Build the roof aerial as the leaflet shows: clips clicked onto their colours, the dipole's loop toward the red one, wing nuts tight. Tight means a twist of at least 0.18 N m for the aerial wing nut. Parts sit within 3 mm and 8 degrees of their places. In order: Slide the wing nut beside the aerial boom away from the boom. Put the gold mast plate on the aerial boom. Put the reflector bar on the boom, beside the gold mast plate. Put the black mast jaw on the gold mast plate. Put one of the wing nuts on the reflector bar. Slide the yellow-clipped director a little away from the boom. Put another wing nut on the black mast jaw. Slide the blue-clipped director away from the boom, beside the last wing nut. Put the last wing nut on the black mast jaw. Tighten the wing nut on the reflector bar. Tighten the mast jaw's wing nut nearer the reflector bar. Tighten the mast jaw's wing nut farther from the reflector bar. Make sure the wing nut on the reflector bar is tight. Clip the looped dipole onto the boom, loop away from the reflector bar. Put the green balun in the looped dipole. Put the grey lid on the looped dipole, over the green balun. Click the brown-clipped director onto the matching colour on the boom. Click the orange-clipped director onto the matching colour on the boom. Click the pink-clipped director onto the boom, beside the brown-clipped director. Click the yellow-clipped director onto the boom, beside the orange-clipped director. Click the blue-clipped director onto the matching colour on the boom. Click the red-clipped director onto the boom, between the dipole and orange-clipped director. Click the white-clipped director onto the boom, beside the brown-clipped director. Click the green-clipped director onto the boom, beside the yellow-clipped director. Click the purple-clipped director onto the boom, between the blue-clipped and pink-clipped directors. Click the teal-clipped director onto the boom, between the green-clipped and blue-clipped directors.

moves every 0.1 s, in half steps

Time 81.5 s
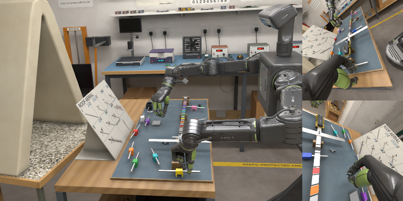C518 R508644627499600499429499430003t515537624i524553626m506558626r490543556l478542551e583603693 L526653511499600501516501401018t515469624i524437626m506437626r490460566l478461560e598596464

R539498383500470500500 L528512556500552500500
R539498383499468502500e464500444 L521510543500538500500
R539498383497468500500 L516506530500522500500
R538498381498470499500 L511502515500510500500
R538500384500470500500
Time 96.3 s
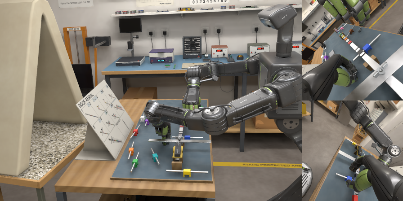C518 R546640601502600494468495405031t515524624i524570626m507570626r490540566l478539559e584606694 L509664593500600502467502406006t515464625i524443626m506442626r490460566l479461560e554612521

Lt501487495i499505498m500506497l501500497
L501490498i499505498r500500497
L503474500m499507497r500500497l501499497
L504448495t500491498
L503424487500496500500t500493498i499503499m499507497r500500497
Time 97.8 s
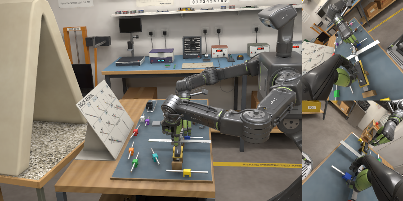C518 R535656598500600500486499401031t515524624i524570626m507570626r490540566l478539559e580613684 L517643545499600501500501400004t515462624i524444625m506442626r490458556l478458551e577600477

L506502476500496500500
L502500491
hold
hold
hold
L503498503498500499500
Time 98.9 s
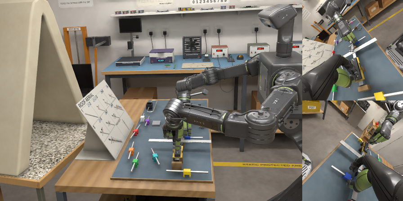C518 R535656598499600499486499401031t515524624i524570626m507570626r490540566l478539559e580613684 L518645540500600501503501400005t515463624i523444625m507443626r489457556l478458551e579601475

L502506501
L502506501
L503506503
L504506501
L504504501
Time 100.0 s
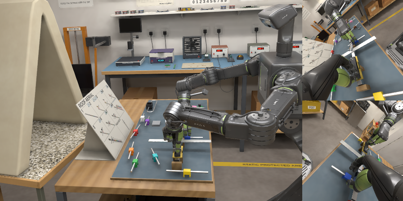C518 R535656598499600499486499401031t515524624i524570626m507570626r490540566l478539559e580613684 L518648540500600501503501400004t515463624i523445625m506443626r489457556l478458551e579602475

L503498503t500489497m500507497
hold
hold
R502510501 Li500503499m500506497
R503520503 L502496501t500495499i500501500m500503499
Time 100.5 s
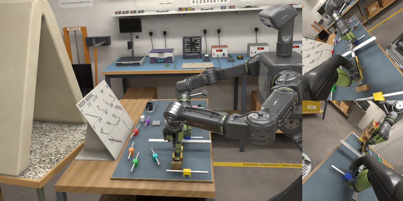C518 R535657598499600499486499401031t515524624i524570626m507570626r490540566l478539559e580613684 L518648540500600501503501400004t515463625i524445625m506443625r489457556l478458551e579602475

R503524503 Lt500501500i500499500m500499500
R502520504 Lt500503500i500497500m500498500
R502512501 Lt500504500i500495500m500496500
L503494503t500508499i500491500m500492499r500501502l500501501
L503482503t500506499i500494500m500494499r500502506l501502505
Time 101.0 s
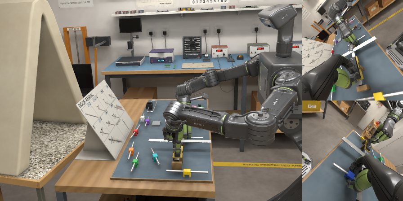C518 R535661598499600500486499401031t515524624i524570626m507570626r490540566l478539559e580616684 L518647540500600501503501400018t515470625i524437625m506437625r490458557l478459551e579601475

L503470500i500496500m500497500r500500505l501501504
L503464500t500501500r500501503l501502504
L503468503r500500502l500501504
L503480503r500500502l500501504
Lt500499500r500500502
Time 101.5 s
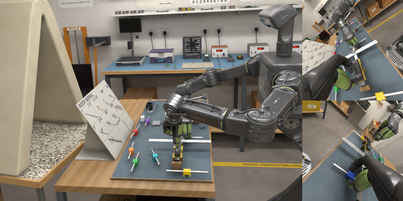C518 R535661598499600499486499401031t515524624i524570626m507570626r490540566l478539559e580616684 L519640540500600501503501400022t515472624i524435625m506435625r490459563l478461558e579599475

L502496501r500500502l501500502
Lr500500502
Rt500506500i500494500m500494500 Lr500500502
hold
Ri500494500m500494500 Lr500501501
Rt500504500i500494500m500494500
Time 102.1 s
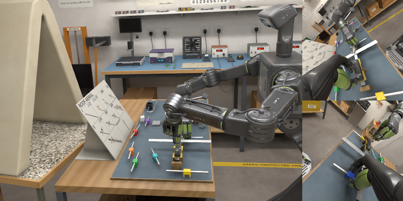C518 R535661598499600499486499401020t515529624i524564626m507564626r490540566l478539559e580616684 L519640540500600501503501400021t515471624i524435625m506435625r490459566l479461560e579599475

Rt500504500i500494500m500494500
Rt500499500i500494500m500496500
Rt501509497i499495498m499495497r500500499
Rt502520493i498492496m499492495r500500497l501500498
R505498504t503528489i498490495m499489494
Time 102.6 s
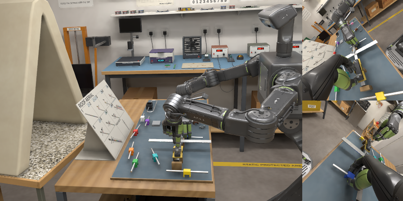C518 R535661598499600500486499401015t515531624i524561625m506561625r490540564l479539558e580616684 L519640540500600501503501400021t515471624i524435625m506435625r490460566l479461560e579599475

R515498510t503526490i498489496r500500497l501500497
R525498517i498488496r500500497
R534498525500500500500t502524491r500500497l500500498
R539498529r500500497l500500498
R539498529
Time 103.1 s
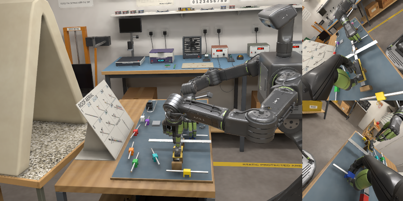C518 R543661604499600500485499401014t515531624i524561625m507561625r491540560l479540555e585616690 L519640540500600501503501400021t515471624i524435625m506435625r490460566l479461560e579599475

R539496529r500501497l500501498
R539498529
R539498529l500501498
R539498529r499501499l500501498
R537498527
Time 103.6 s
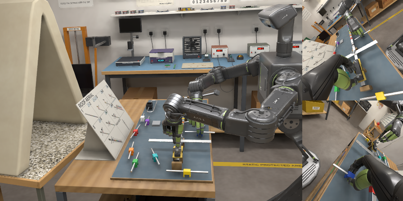C518 R553661611499600499486499401014t515531624i524561625m507561625r490541557l478541552e593616699 L519640540500600501503501400021t515471624i524435625m506435625r490460566l479461560e579599475

R534498525
R528498519r500501499
R518498510
hold
hold
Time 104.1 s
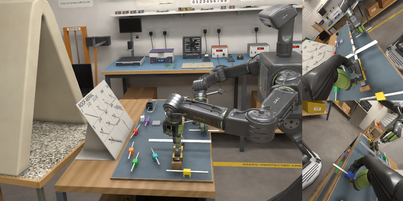C518 R557661615499600500486499401014t515531624i524561625m507561625r490542556l478541551e597615704 L519640540500600501503501400021t515471624i524435625m506435625r490460566l479461560e579599475

hold
Rt501513496i499494498m500494498 L508500515t500502500i500498500m500498500
R502496501t501500500i500499500m500499500 L516500533
Rt500498500i500502500m500502500 L526504558500498500500
Rt500496500i500504500m500504500 L536506580500496500500
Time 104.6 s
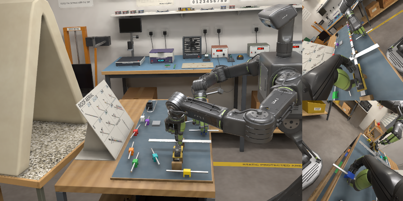C518 R557661615500600500486500401019t515529624i524562625m507562626r490542556l478541551e597615703 L522641549500600501504501400025t514473624i524433625m506433625r490460566l479461560e578600476

Rt500493500i500509500m500509500r500499502l500499501 L545508598500494500500e476502521
R503496503l500499504e497492500 L547510608500494500500
R503484503t500497500i500505500r500499506l500499503 L550510610502494501500
R505472507r500499504l501499506 L550510610502494501500
R516462527 L550510610501494498500
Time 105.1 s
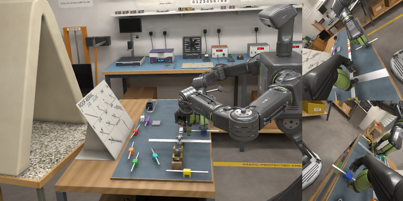C518 R558657616500600499486499401032t515523624i524571625m507571626r490540562l479540557e597613704 L535645578500600500509500400025t514473624i524433625m506433625r490460566l479461560e569602485

R529456555r500500502l501499504 L550510610501494498500
R540458578r500500502l500500502 L551510612502494501500
R548462590r500500502l500500501 L551510612502492501500
R552466596r500500502 L550510610500492500500
R550468597r500500502 L549512607500494500500e462512597
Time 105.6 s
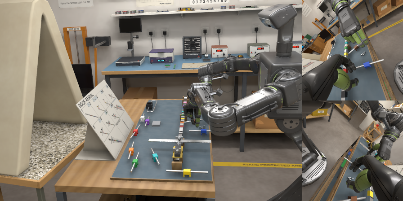C518 R569647639499600499485499401032t515523624i524571625m507571626r490540565l479539559e617604718 L548648609501600500515500401025t514473624i524433625m506433625r490460566l479461560e557607506

R550472597 L548516606502494501500e470512601
R549474593 L548520603502494501500
R545478582 L541528589502494501500
R537480570 L533534572
R524486548 L519534538
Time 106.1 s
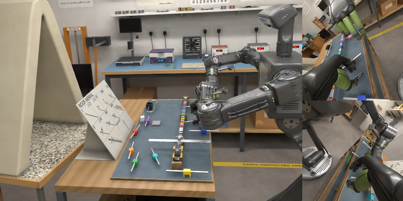C518 R581641662499600499485499401032t515523624i524571625m507571626r490540566l479539559e644593724 L559656633501600501519500402025t514473624i524433625m506433625r490460566l479461560e552612531

R516490527 L506528511502498501500
R509494511 L501516498
L503504497
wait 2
R501498498
hold
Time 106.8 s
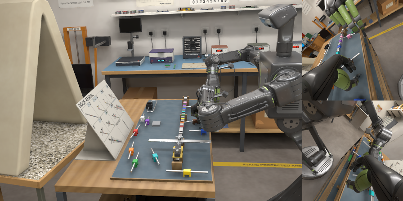C518 R582640665499600499486499401032t515523624i524571625m507571626r490540566l479539559e648591724 L559659634500600501520501402025t514473624i524433625m506433625r490460566l479461560e553615533

R501498496 L501498496
R500498494 L500498494
hold
hold
hold
L503508497
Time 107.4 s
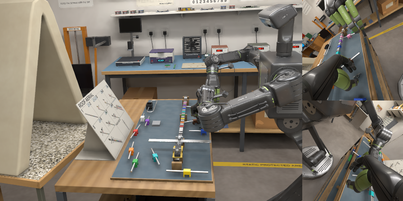C518 R582640664499600499486499401032t515523624i524571625m507571626r490540566l479539559e647592724 L559659633500600501520501402025t514473624i524433625m506433625r490460566l479461560e553615533

L504520495
L504524495
L503520497
L501510498
L501502498
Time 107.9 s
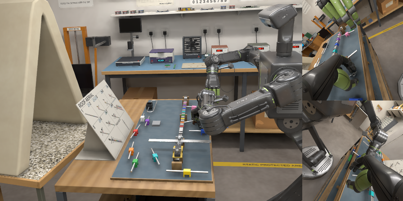C518 R582640664499600500486499401032t515523624i524571625m507571626r490540566l479539559e647592724 L559665633500600501520501402025t514473624i524433625m506433625r490460566l479461560e554618532

hold
hold
Lt501495500i500504500m500505500
hold
Lt500495500i500505500m500505500
Lt500496500i500505500m500506500
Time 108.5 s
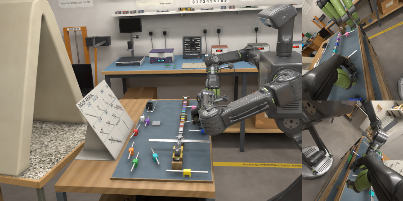C518 R582640664499600500486499401032t515523624i524571625m507571626r490540566l479539559e647592724 L559665633500600501520501402016t515469624i524437625m506438626r490460566l479461560e554618532

Lt500496500i500505500m500505500
Lt500496500i500505500m500506500
Lt500496500i500505500m500506500
Lt500501500i500505500m500501499
Li500506500
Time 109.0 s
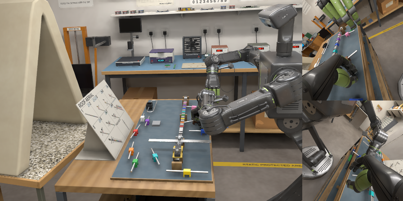C518 R582640664499600499486499401032t515523624i524571625m507571626r490540566l479539559e647592724 L559664633500600501520501402007t515467625i524445626m506443626r490460566l479461560e554618532

Lt500496499i500501500m500504499
Lt501490498i499501499m500506499r500500499l500500499
Lt501488497i499501498m500506498r500500497l501500497
L501490498t500491498
L501474498t500491497r500500497l501500497
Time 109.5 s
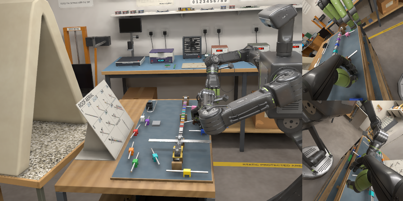C518 R582640664499600499486499401032t515523624i524571625m507571626r490540566l479539559e647592724 L559663633500600501520501402005t516465625i524445625m507444626r490460563l479461557e554618532

L499448492500502500500i499503499m499507497r500500497l501500497
L493424481e485450487
L479418455500504500500r500500497l500500498
L464432423500506500500t500491497r500499497l500500498
L452452400500506500500t500490497
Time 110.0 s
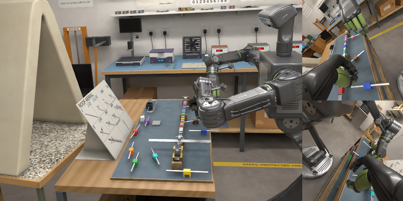C518 R582640664499600499486499401032t515523624i524571625m507571626r490540566l479539559e647592724 L555647624500600501517501402004t516464624i523445625m506445626r490460559l479461554e552607523

L448470390498508499500t500489497i499504499m500507497r500499498l500499498
L445484387498508499500t500488496m500508496r500499498
L445492387500508500500
L445496387500508500500r500499499l500499499
L445498387498506499500t499489496r500499499
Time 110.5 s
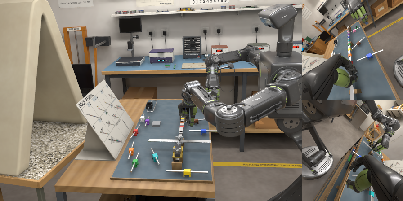C518 R582640664499600499486499401032t515523624i524571625m507571626r490540566l479539559e648592724 L538642590500600501510501400004t516464624i523445625m506444626r490458557l478459552e561604497

L446498386498506499500
L446500386500508500500
L448500393500508500500e535490454
L453500402500506500500
L463500424499506502500
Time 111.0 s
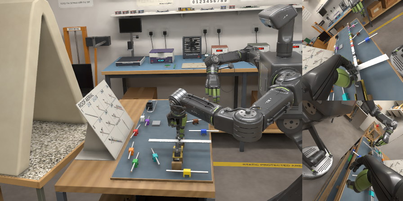C518 R582640664499600500485499401032t515523624i524571625m507571626r490540566l479539559e648592724 L524643562500600502504502400004t515464624i523446625m506445626r490458556l478459551e571602483

L477502450
L488502474
L496500489
hold
hold
Lm499509496r499499500l500499500
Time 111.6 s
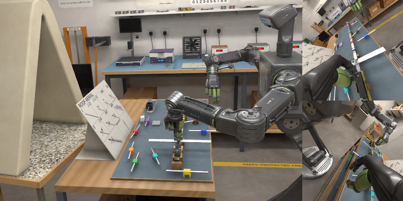C518 R582640664499600500486499401032t515523624i524571625m507571626r490540566l479539559e648592724 L521643557500600501503501400004t515464624i523446625m506445626r490458556l478459551e573602481

hold
L502498501
hold
hold
L503498500
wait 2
L503500500
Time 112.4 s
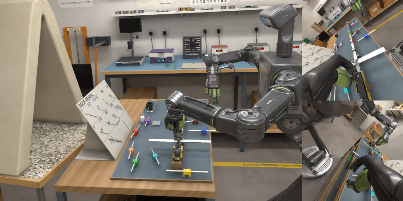C518 R582640664499600500486499401032t515523624i524571625m507571626r490540566l479539559e648592724 L521643557500600501503501400004t515464624i523446625m505445626r489457556l478458551e573602481

L504502501
L504504501t499489497i500503499m500509495
L503506500
L501508498
L501510498
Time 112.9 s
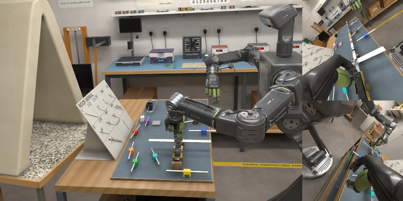C518 R582640664499600500486499401032t515523624i524571625m507571626r490540566l479539559e648592724 L521645557500600501503501400004t515465625i524446625m506445625r489457556l478458551e573603481

L503510500
L503508500
L503506500
L503506500
L503506500
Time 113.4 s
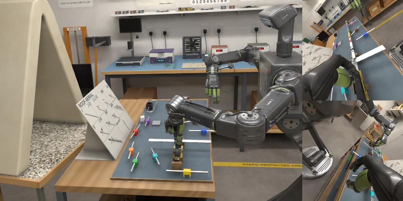C518 R582640664499600500486499401032t515523624i524571625m507571626r490540566l479539559e648592724 L521648558500600501503501400004t515465625i524446625m505446625r489457556l478458551e573604481

hold
L501498498
hold
L503498500
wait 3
Lt499493498i500501500m500505498
L503496500t500499500i500501500m500501500
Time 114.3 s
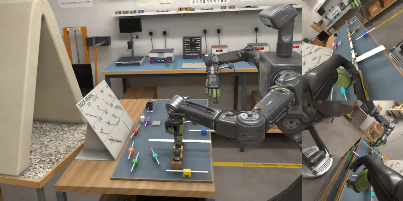C518 R582640664499600500486499401032t515523624i524571625m507571626r490540566l479539559e648592724 L521648558500600501503501400004t515465625i524446625m506445625r489457556l478458551e573604481

Lt500502500i500498500m500498500
Lt500504500i500496500m500496500
Lt500508499i500490500m500491499r500501502l500501501
L501494498i500491500m500491499r500502503l501502503
L501482498499498502500t500502500m500494500r500501503l501502506
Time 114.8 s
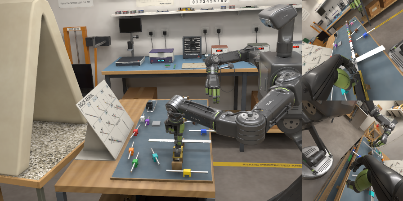C518 R582640664499600500486499401032t515523624i524571625m507571626r490540566l479539559e648592724 L521647558500600501503501400020t515473624i524438625m506437625r490458558l478459552e573604481

L501470498499492502500t500499500i500497500m501498500r500501506l500500504
L502464501500464500500l500500502
L502468504500434500500r500501505l500500502
L505474510500420500500
L507478514502418501500
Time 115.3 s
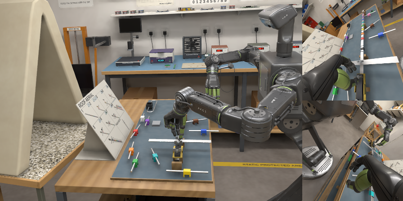C518 R582640664499600500486499401032t515523624i524571625m507571626r490540566l479539559e648592724 L522640559500600500543500410022t515472624i524435625m507435625r490460565l478460558e577600477

L507482517502418501500r500500501l501500501
L506486521500416500500
L504490522500414500500l501500501
L504492525500406500500
L507496528500398500500l500501501
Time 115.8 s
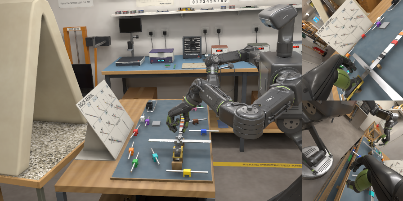C518 R582640664499600500486500401032t515523624i524571625m507571626r490540566l479539559e647592724 L523637563500600500592500460022t515472624i524435625m507435625r490460566l479460559e570599483

L508498531500394500500
L508502531500392500500e428490612
L507508528498392499500e436454612
L509512524498394499500e449436612
Re500500500 L507516517497404500500e466436596
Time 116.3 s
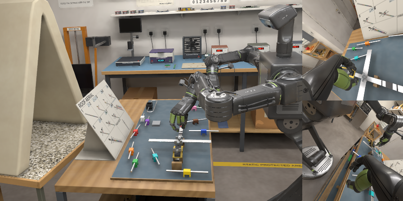C518 R582640664500600500486500401032t515523624i524571625m507571626r490540566l479539559e648592724 L524638572500600502584499555022t515472624i524435625m507435625r490460566l478461560e553593511

L505520510497418500500e479446578
L503524503498446499500e490462547
L501526498501474498500e496482526
L501516496e499494507
L503504497500498500500e499498507
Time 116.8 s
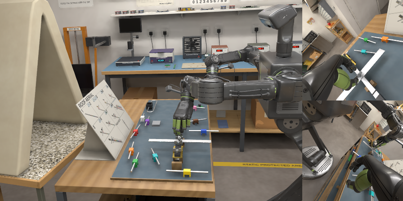C518 R582640664500600500486499401032t515523624i524571625m507571626r490540566l479539559e648592724 L525645574500600501544499590022t515472624i524435625m507435625r490460566l478461560e550585523

hold
hold
L500510500t500497500i500502500m500503500e499496507
L499522502502498501500t501490498i499504499m500504499r500500499l501500499e499500504
L500524500t500498500i500502500m500502500r501500500l501500500
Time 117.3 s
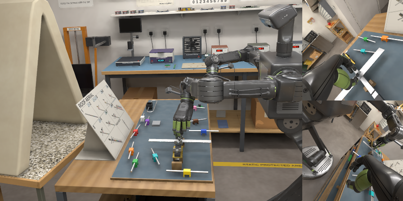C518 R582640664499600500486499401032t515523624i524571625m507571626r490540566l479539559e648592724 L525647575499600501544499590016t515468624i524437625m507437625r490460566l478461559e550584524

L501520498500506500500t501488496i499506498m499505498r500500499l501499499
L501510496500548500500t499503501i500498501m500499501r500500501l500500501
L498500493500594500500i500499501m500499501e516478434
L499498492500614500500t499507502i501498501l500500501
L500498494502616501500t500504501e535480400
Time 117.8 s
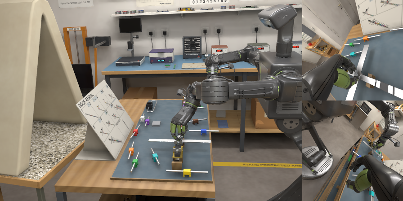C518 R582640664499600499485499401032t515523624i524571625m507571626r490540566l479539559e648592724 L524650574500600501585500552016t516468624i524437626m506438625r490460567l479461560e553582512

L498498496503618500500
L498498499500616500500t499501500e549492402
L498498499500604500500
L498498499502594501500
L500498500503584500500t499499500i499502500e530488460
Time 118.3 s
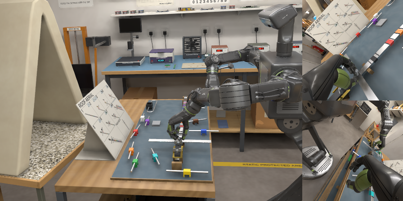C518 R582640664499600499486499401032t515523624i524571625m507571626r490540566l479539559e648592724 L523650574500600500589500454019t515471625i524436626m506438625r490460567l479461560e564580490

L500498500501570498500
L499496502501562498500
L500498500502558501500t500498499i500503499
L498498499502558501500i500503499
L498498499500560500500e497544495
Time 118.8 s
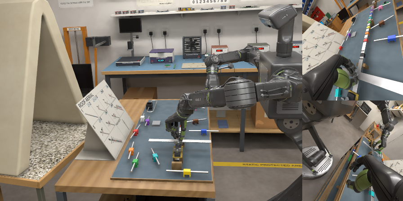C518 R582640664499600500485499401032t515523624i524571625m507571626r490540566l479539559e648592724 L523650574500600500548500412017t515469624i524437626m506438625r490460567l479461560e566578488

L499496502502562501500
L500498500502562501500t499498500e488560511
L502498501500574500500e481576528
L503498503500594500500
L503498503500610500500
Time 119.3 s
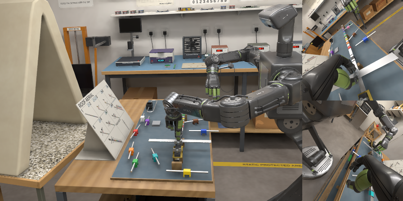C518 R582640664499600500485500401032t515523624i524571625m507571626r490540566l479539559e648592724 L522650575500600500481500402016t515469624i524438625m506438625r490460567l479461560e562595493

L505500504500616500500
L506500502499618502500
L507500501499618502500e459494610
L504494498499574502500
L500488497497480500500
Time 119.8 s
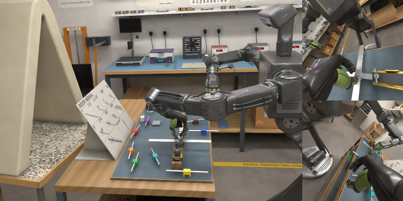C518 R582640664499600499486499401032t515523624i524571625m507571626r490540566l479539559e648591724 L523650576500600501408500460016t515469625i523439625m506438625r490460567l479461560e552597517

L498486493497410500500
L498482490499384502500i500499500
L499484492502382501500e546488399
L501488496502388501500t500501500e546480415
L501494496502398501500e544474429
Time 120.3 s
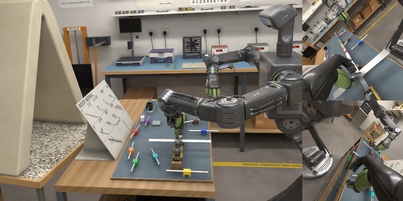C518 R582640664499600500486500401032t515523624i524571625m507571626r490540566l479539559e648592724 L523647575500600499480499402015t515468624i523438625m506438625r490460567l479461560e562595493

L500494497502410501500
L503498497502420501500
L503496497502426501500
L505500497502428501500
L504498498500428500500e501502496
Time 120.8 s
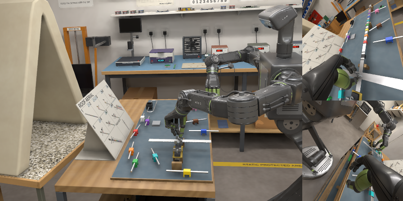C518 R582640664499600500485499401032t515523624i524571625m507571626r490540566l479539559e648593724 L523646574499600500553500415016t515469624i523438625m506438625r490460567l479461560e568589485

L504498498500428500500
L503498497502422501500
L504500498502412501500
L506498500500404500500e461506554
L504498501500394500500
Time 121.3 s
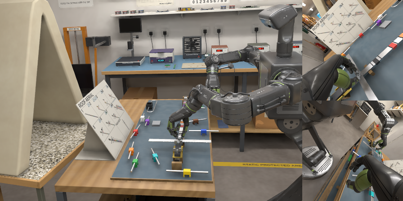C518 R582640664499600500486500401032t515523624i524571625m507571626r490540566l479539559e647592724 L524647574500600501597500477016t515469624i523438625m506438625r490460567l479461560e563592491

L504498501500384500500e445504596
L506504500498380499500e449506607
L507506501498382499500e456480608
Re499500502 L507514501498382499500e466454608
L504514498497402500500e479468588
